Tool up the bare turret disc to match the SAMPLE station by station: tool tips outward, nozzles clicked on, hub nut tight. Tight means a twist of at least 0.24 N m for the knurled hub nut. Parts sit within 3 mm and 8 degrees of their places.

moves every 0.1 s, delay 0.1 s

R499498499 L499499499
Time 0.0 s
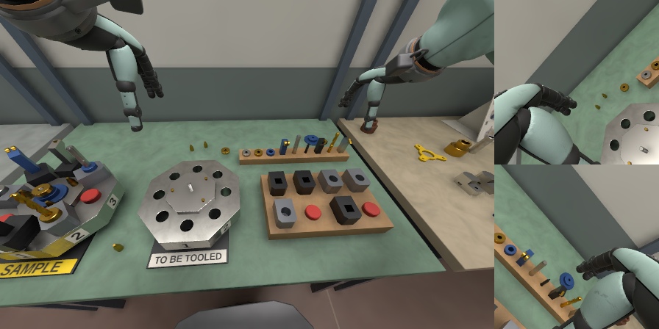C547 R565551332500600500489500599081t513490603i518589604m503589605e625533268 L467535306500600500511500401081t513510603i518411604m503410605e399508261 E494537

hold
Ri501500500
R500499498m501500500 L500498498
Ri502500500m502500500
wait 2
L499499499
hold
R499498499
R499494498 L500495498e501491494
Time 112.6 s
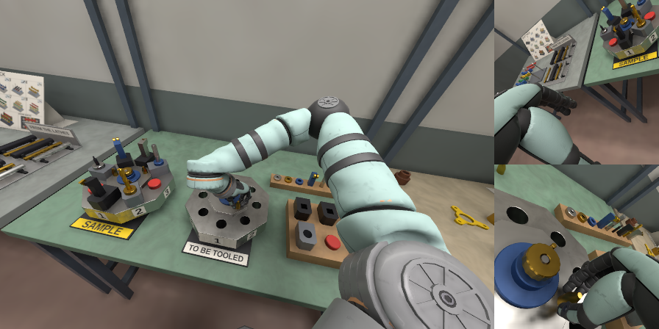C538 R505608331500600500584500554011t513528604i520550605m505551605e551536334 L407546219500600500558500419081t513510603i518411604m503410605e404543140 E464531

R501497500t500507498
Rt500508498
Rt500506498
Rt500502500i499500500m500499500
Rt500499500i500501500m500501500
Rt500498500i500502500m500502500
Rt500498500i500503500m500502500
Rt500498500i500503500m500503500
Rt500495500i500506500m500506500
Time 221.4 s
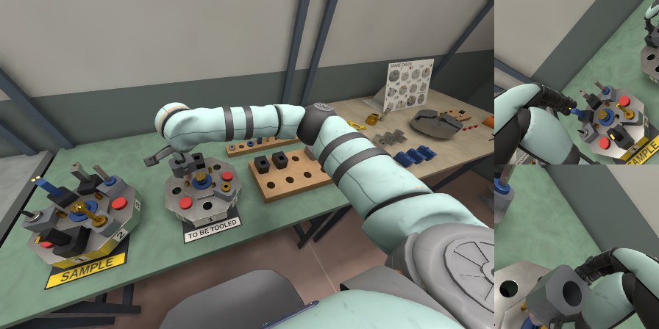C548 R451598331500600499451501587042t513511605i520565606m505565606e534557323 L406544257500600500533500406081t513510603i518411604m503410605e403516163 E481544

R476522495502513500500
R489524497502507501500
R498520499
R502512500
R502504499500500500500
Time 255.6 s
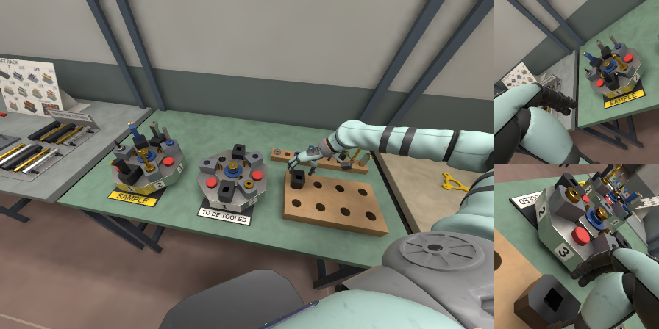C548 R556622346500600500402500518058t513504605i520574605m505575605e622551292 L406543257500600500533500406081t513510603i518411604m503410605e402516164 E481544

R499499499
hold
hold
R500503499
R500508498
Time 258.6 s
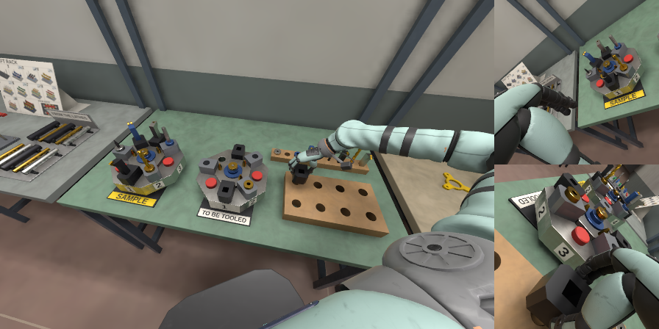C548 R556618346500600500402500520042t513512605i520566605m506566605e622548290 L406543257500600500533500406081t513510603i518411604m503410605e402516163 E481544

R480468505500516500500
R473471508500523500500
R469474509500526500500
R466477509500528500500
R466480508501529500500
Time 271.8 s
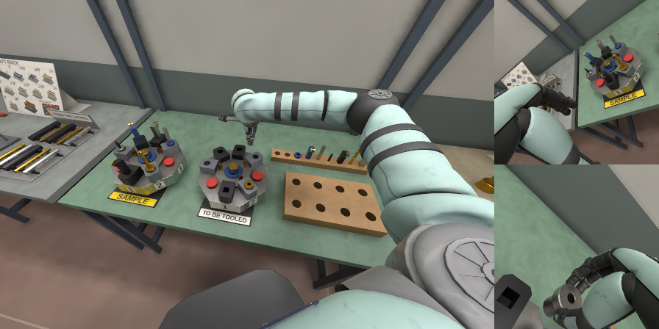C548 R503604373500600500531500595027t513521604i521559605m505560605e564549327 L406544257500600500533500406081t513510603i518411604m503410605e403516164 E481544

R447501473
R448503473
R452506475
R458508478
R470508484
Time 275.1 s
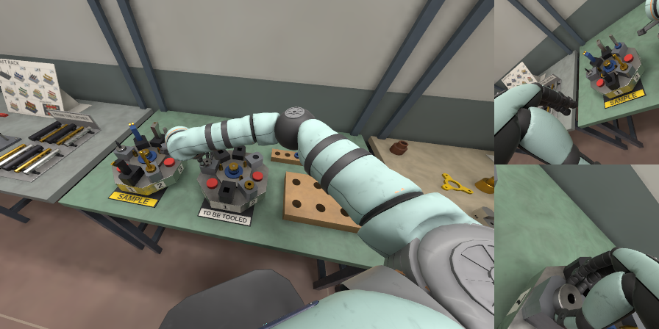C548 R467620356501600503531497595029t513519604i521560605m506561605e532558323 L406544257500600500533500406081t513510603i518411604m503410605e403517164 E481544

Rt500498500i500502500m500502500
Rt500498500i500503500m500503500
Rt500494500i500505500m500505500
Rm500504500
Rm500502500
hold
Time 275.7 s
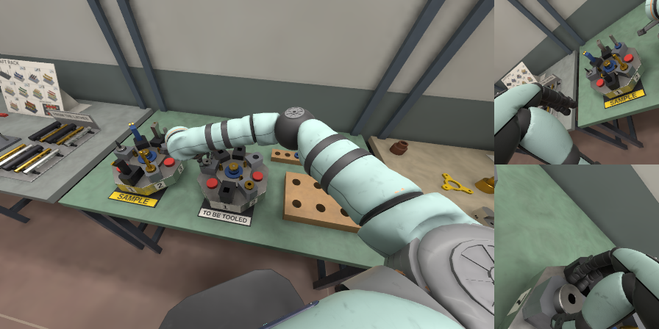C548 R467620356501600503531497595041t513513604i521566605m506567605e532558323 L406544257500600500533500406081t513510603i518411604m503410605e403517164 E481544

R502498499i499501500
R504493500
R508487501
R520484505
R533484510
R544487514
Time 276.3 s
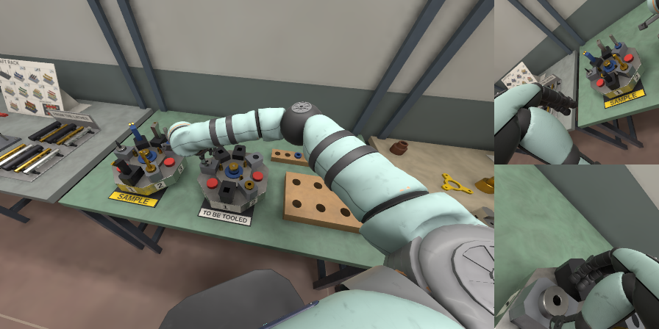C548 R474615358501600503531497595042t513513604i520567605m506567605e541554325 L406544257500600500533500406081t513510603i518411604m503410605e403517164 E481544

R551491516
R554495516499500500500
R554498516
R554501516
R553503516
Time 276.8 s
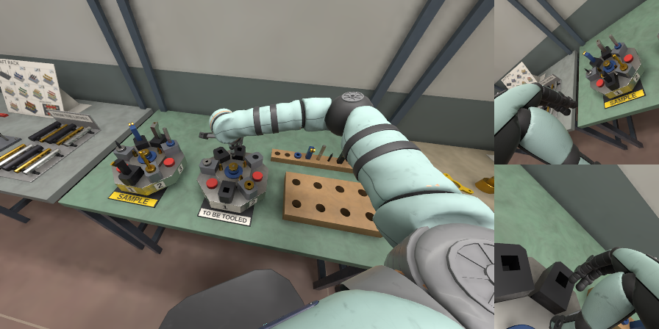C548 R501612367501600503530497595042t513513604i520567605m506567605e568551326 L406544257500600500533500406081t513510603i518411604m503410605e402517164 E481544

R553504517499501500500
R553506517
R553508516
R553509516
R552511516499500500500
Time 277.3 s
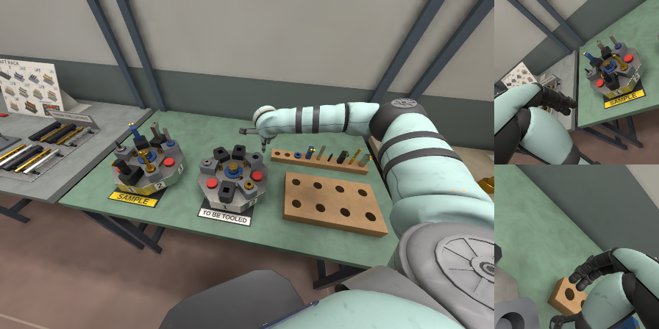C548 R531616376501600501531499595042t513513604i520567605m506567605e590553320 L406544257500600500533500406081t513510603i518411604m503410605e402517164 E481544

R551513515
R550516515e522502487
R549518515e517502489
R543519513
R535518510
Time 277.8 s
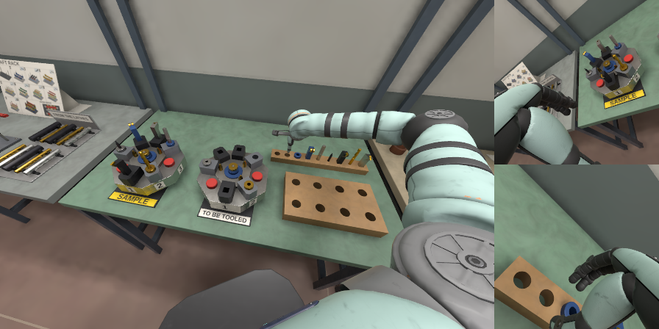C548 R558626386500600500531500595042t513513604i520567605m506567605e601555313 L406544258500600500533500406081t513510603i518411604m503410605e402517164 E481544

R524514507
R514509504500500500500
R506504500
hold
R500498499
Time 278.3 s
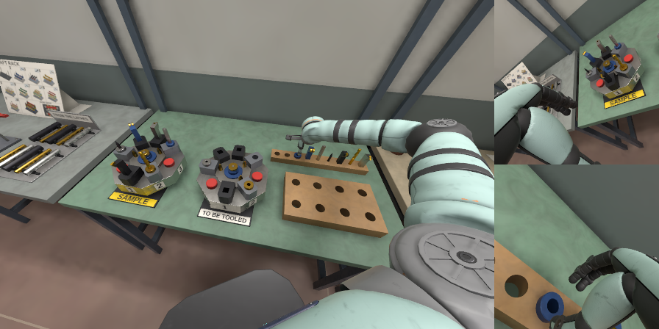C548 R568632388500600500531500595042t513513604i520567605m506567605e602557312 L406544258500600500533500406081t513510603i518411604m503410605e402517164 E481544

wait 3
R499498499
hold
R499498499
hold
hold
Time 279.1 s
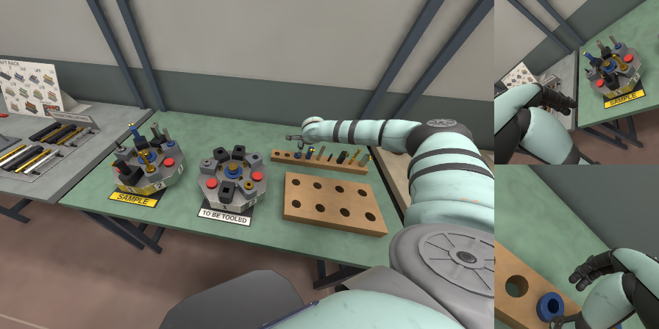C548 R567632388500600500531500595042t513513604i520567605m506567605e602557312 L406544257500600500533500406081t513510603i518411604m503410605e402517164 E481544

hold
R500503499
R500507499
R500512499
R500515499
R500513499
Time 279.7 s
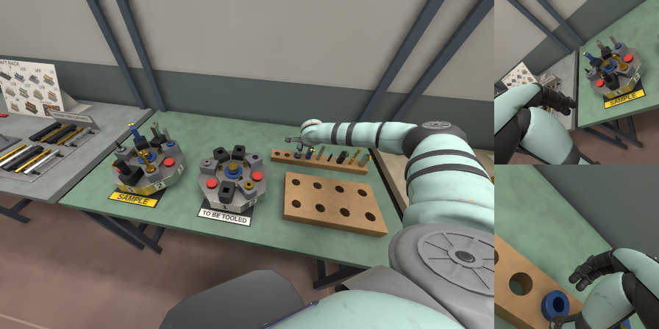C548 R567637388500600500531500595042t513513604i520567605m506567605e601561313 L406544258500600500533500406081t513510603i518411604m503410605e402517164 E481544

R500508499
hold
R500499499
R500499499t500503500i500498500m500497500
Rt500505500i500496500m500495500
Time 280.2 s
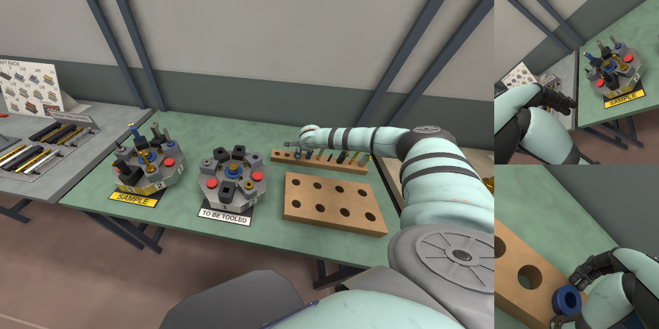C548 R567640389500600500531500595041t513513604i520566605m506566605e600562313 L406544257500600500533500406081t513510603i518411604m503410605e402517164 E481544

Ri500496500
Rt500504500i500495500m500495500
Rt500504500i500496500m500495500
Rt500499500i500496500m500495500
Ri500496500m500498500
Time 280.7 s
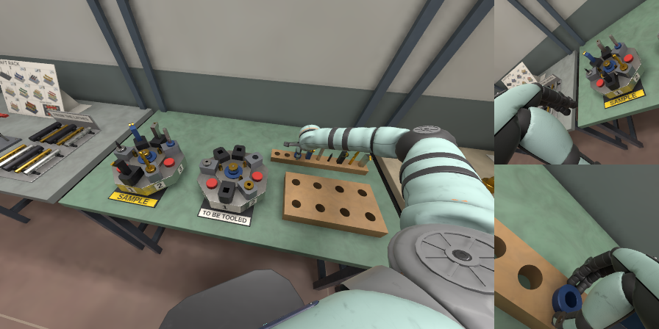C548 R567640389500600500531500595031t513516604i520560605m506559605e600562313 L406544258500600500533500406081t513510603i518411604m503410605e402517164 E481544

Ri500496500m500501500
Ri500496500m500501500
R500498499t500504500i500499500m500498500
R500492499t501510498i500498499m500495498
R500484499t501512498i499496499m500494498
R500474499t500509499
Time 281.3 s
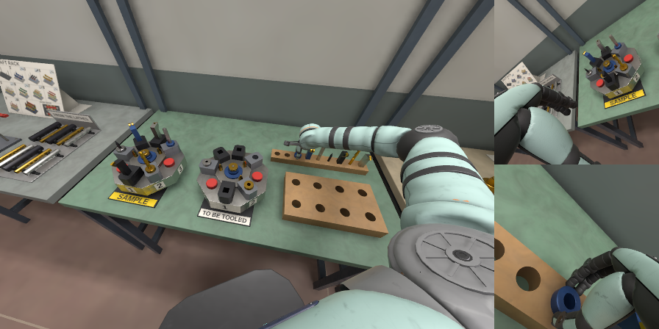C548 R567637388500600500531500595028t513518604i520558605m506558605e601560313 L406544257500600500533500406081t513510603i518411604m503410605e402517164 E481544

R497465497t500509499i499495499
R488458494t500511498m499494499
R477456489t501513497i500494498m499493498
R464461484t501515496i500493498e494482504
R455468481e488485508
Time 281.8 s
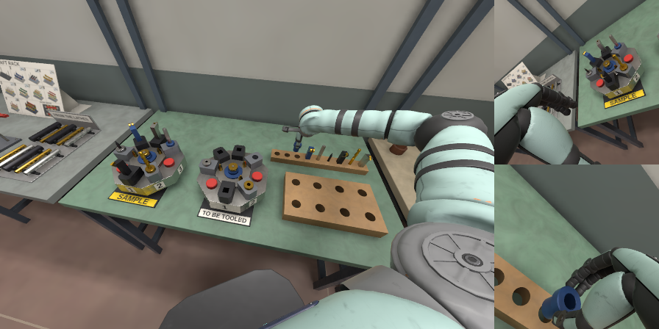C548 R557617384500600500531499595027t513518604i520557605m505558605e602550312 L406544257500600500533500406081t513510603i518411604m503410605e402517164 E481544

R450476479t501516496i499492498m500491497e480490513
R447481477
R446487476
R448492476
R451497478
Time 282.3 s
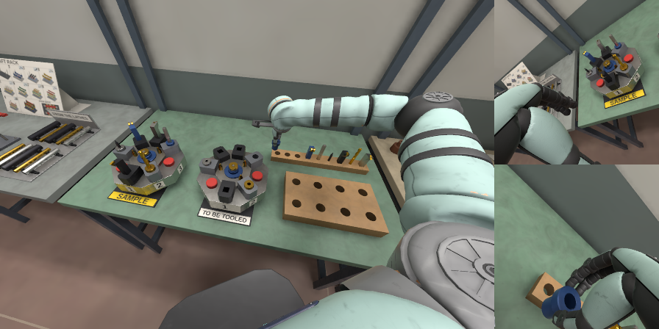C548 R529608372500600500531500595027t513518604i520557605m505558605e589547320 L406544257500600500533500406081t513510603i518411604m503410605e402516164 E481544

R457501481
R471504487
R485506492
R494503496
hold
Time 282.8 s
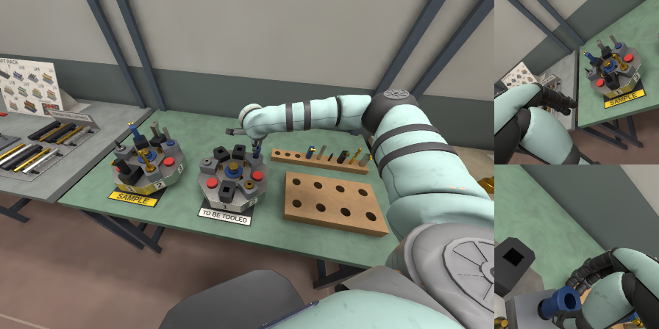C548 R515610366501600500531500595027t513518604i520557605m505558605e578549324 L406544257500600500533500406081t513510603i518411604m503410605e403517164 E481544

hold
hold
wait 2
R501499499
R502499499
hold
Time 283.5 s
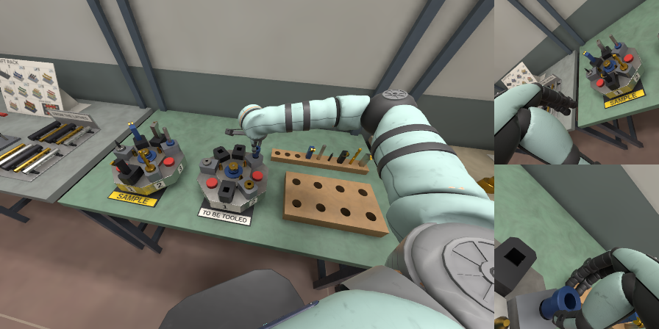C548 R515611366500600500531500595027t513518604i520557605m505558605e578549324 L406544257500600500533500406081t513510603i518411604m503410605e403517164 E481544

hold
hold
R500499499500500498500
R499500500499500497500
R499502500499500498500
R500504500500500499500
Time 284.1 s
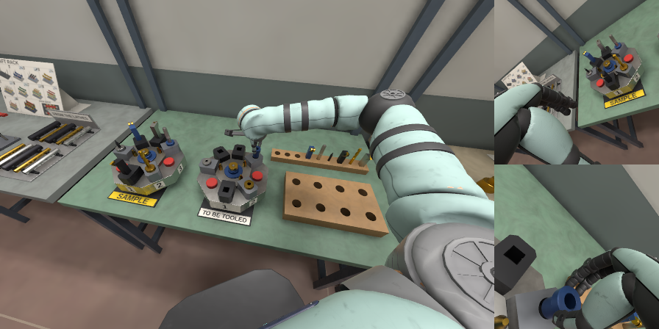C548 R515611366503600499531500595027t513518604i520557605m505558605e576549325 L406544257500600500533500406081t513510603i518411604m503410605e403517164 E481544

R501506499
R501508499
R501510499
R500511499
R500509499
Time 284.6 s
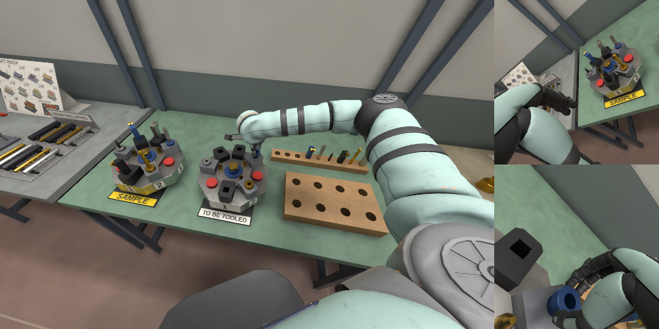C548 R515617366504600499531500595027t513518604i520557605m505558605e575552325 L406544257500600500533500406081t513510603i518411604m503410605e403517164 E481544

R501505499
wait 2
R501499499t500512498i499494499m500493498
Rt500504500i500498500m500498500
Rt500499500i500501500m500501500
Rt500499500i500501500m500501500
Rt500499500i500502500m500502500
Rt500498500i500502500m500502500
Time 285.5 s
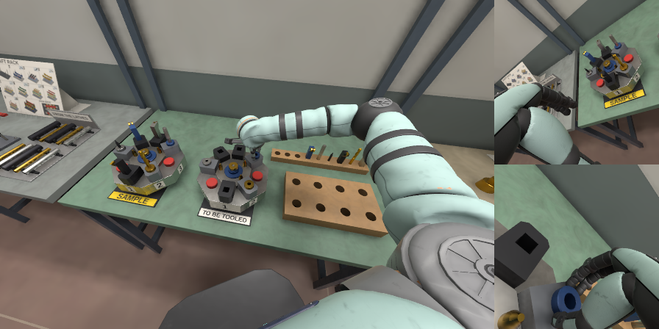C548 R515619366504600499531500595031t513516605i520559605m505560606e575553325 L406544257500600500533500406081t513510603i518411604m503410605e403517164 E481544

Rt500495500i500507500m500507500
Rt500495500
Rt500497500i500505500
Ri500503500
R501497499
R503493500
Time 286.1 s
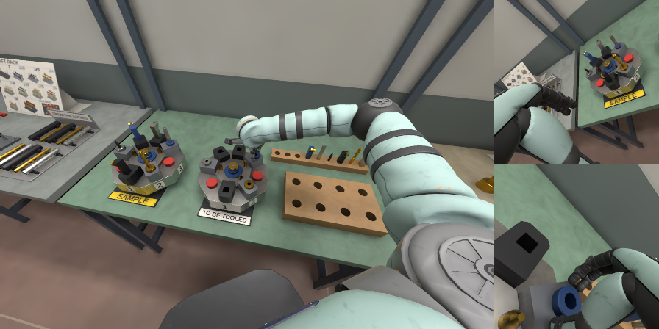C548 R515619366504600499531500595042t513512605i520566605m505567606e575553325 L406544257500600500533500406081t513510603i518411604m503410605e403517164 E481544

R507488500t500504500i500497500m500497500
R519483502500501500500t500510500i500491500m500491500
R532480504500502500500t500502500i500499500m500499500
R544481506500503501500t500507499i499497500m500497499
R552485508500503501500t500503500i500497500m500496500
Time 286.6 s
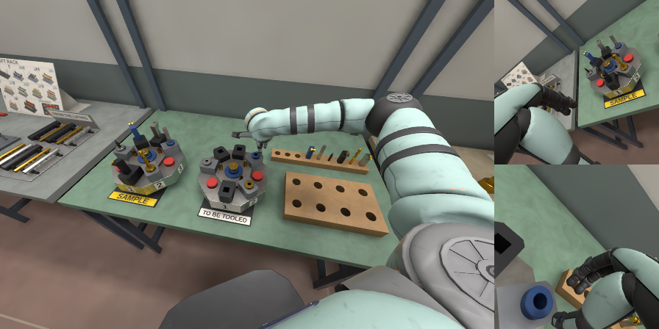C548 R525611368503600499533500594033t513517605i520562605m505562606e587548321 L406544257500600500533500406081t513510603i518411604m503410605e403517164 E481544

R555490509500503500500t500504500
R554492509500503500500t500503500i500495500m500495500
R554495508500503500500t500502500i500499500m500499500e531490478
R554497508501503501500t500508498i499496499m500496498
R554499508501503501500t499500500i500499500m500499500
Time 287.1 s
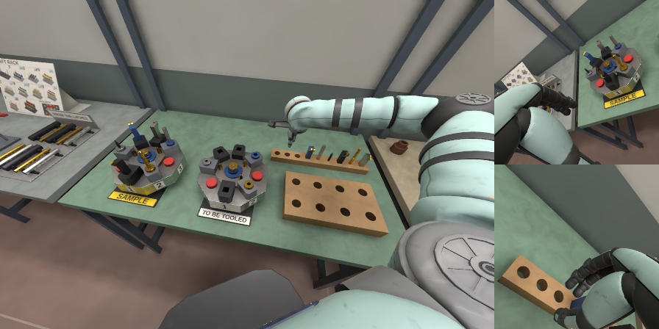C548 R555608373502600499538500592023t513522604i520557605m505557605e606543308 L406544257500600500533500406081t513510603i518411604m503410605e402517164 E481544

R555501508500503500500t500505499i500497499m500497499
R555504509500503500500t500498501i500500501m500500501
R554507509500504501500t500502500i500499500m500499500
R552511508t501508498i500496499m500496499
R550515507501503500500t500499500i501500500m500501500
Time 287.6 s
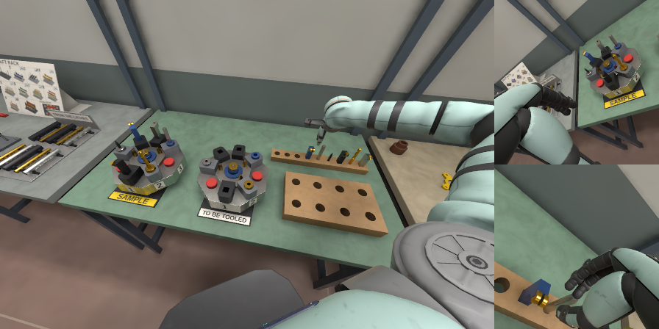C548 R585611379500600499544501590017t513525604i520555605m505555605e615543299 L406544257500600500533500406081t513510603i518411604m503410605e402517164 E481544

R541520506501503500500i500501501
R531523504501502500500i500502501
R518520502
R506514500
R500507499
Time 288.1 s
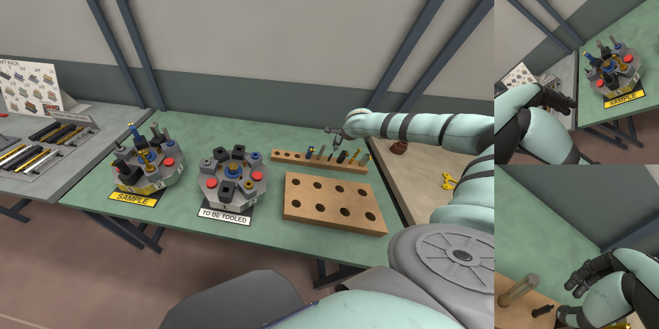C548 R602623381500600500547500588019t513524604i520555605m505556605e616547298 L406544257500600500533500406081t513510603i518411604m503410605e402517164 E481544

hold
hold
hold
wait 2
R500497499
hold
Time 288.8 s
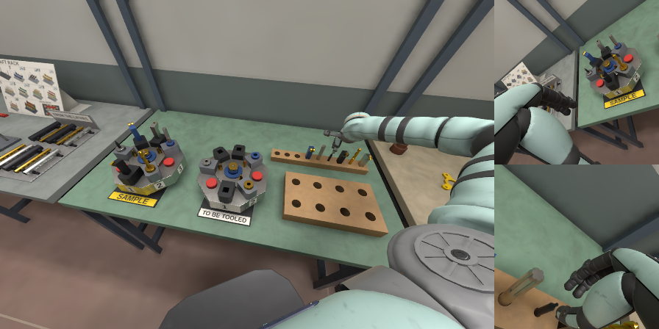C548 R602624382500600500547500588019t513524604i520555605m505556605e616547298 L406544257500600500533500406081t513510603i518411604m503410605e402517164 E481544

hold
hold
R499503498
R499509498
R499516498
R499520499e495507507
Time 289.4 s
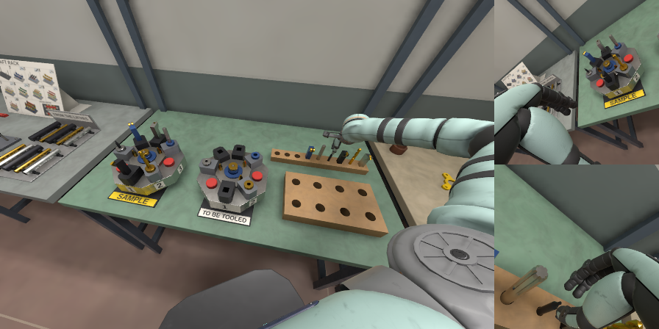C548 R602627381500600500547500588019t513524604i520555605m505556605e616550299 L406544257500600500533500406081t513510603i518411604m503410605e402517164 E481544

R500516499
R500510499
hold
R500500499
R500498499
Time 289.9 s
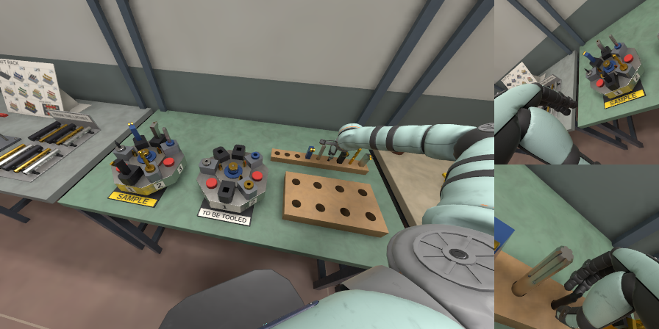C548 R602634381500600500547500588019t513524604i520555605m505556605e615552301 L406544257500600500533500406081t513510603i518411604m503410605e402517164 E481544

Rt500504500i500495500m500496500
hold
Ri500494500m500495500
Rt500503500i500494499m500495500
Rt500503500i500494499m500495500
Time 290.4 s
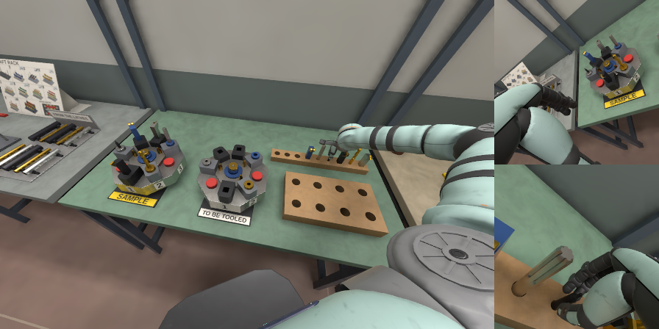C548 R602634381500600500547500588009t513528604i520548605m505550605e614552301 L406544257500600500533500406081t513510603i518411604m503410605e402517164 E481544

Rt500503500i500495500m500495500
Rt500503500i500496500m500495500
Rt500499500i500498500m500499500
Rt500504499i499499499m500499499
Rt501506498m500499498
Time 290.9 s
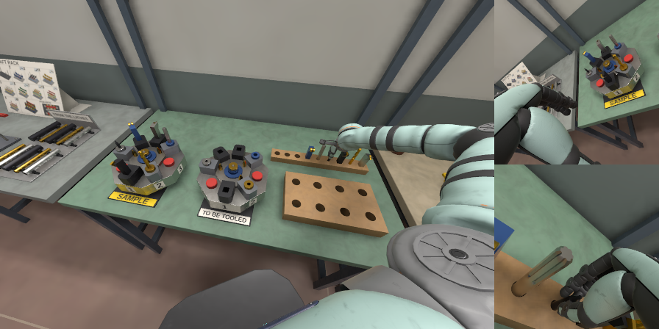C548 R602634381500600500547500588004t513528604i520544605m506547606e615552301 L406544257500600500533500406081t513510603i518411604m503410605e402517164 E481544

Rt501507498i499499499m500497498
hold
Rt500505499i500497499
hold
hold
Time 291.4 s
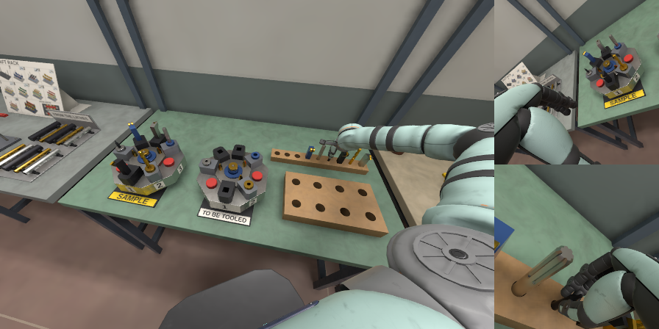C548 R602634381500600500547500588003t513530604i520544605m506547605e614552301 L406544257500600500533500406081t513510603i518411604m503410605e402517164 E481544

R500491499
R500482499
R500471498
R500462498
R499453499
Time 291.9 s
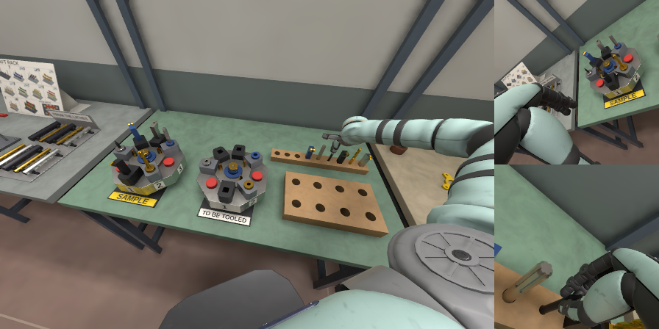C548 R602623381500600500547500588003t513530604i520544605m506547605e617546298 L406544257500600500533500406081t513510603i518411604m503410605e402517164 E481544

R497448499
R489453497
R477461495
R463469492500499500500
R451475490500498500500
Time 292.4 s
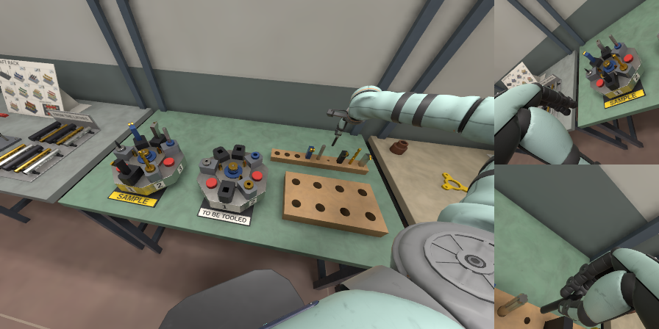C548 R592600379500600501546499589003t513530604i520544605m506547605e617539295 L406544257500600500533500406081t513510603i518411604m503410605e402517164 E481544

R444481489499498500500
R442487489499498500500
R442490489500498500500e480498522
R442492488500498500500
R441494488500497500500
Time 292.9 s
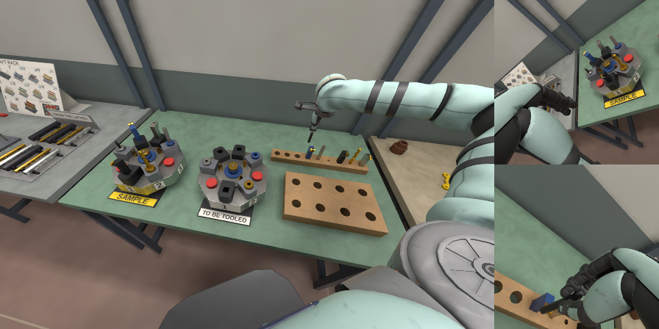C548 R561594373501600500543499590003t513530604i520544605m506547605e608538305 L406544257500600500533500406081t513510603i518411604m503410605e402516164 E481544

R442496488
R442497488499498501500
R442498488499497501500
R442500488
R442501488500498500500
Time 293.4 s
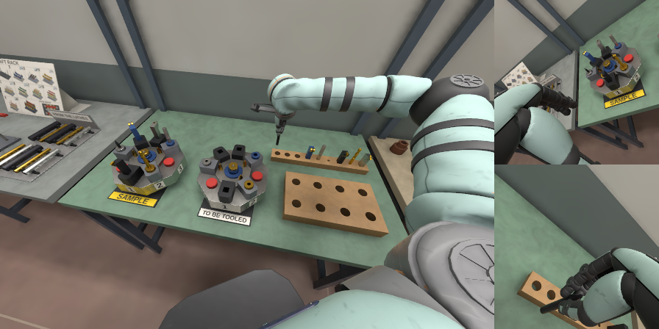C548 R528593367500600500539500592003t513530604i520544605m506547605e588539319 L406544257500600500533500406081t513510603i518411604m503410605e402517164 E481544

R443502488500497500500
R443503488500497501500
R443503488501498501500
R444504488501498501500
R443506488500497501500
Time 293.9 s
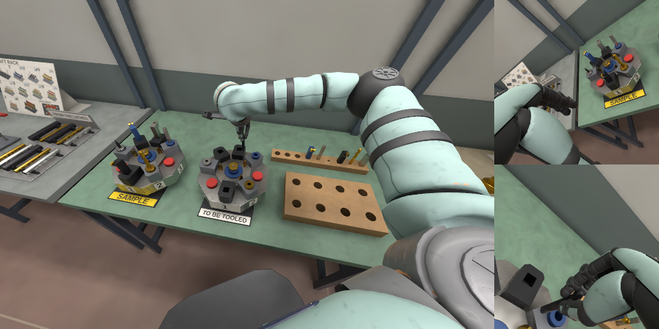C548 R496596361500600500535500594003t513530604i520544605m506547605e560540326 L406544257500600500533500406081t513510603i518411604m503410605e403517164 E481544

R444508489
R449508490501498501500i499499500
R457508491501498501500
R470507493
R483504496500499501500
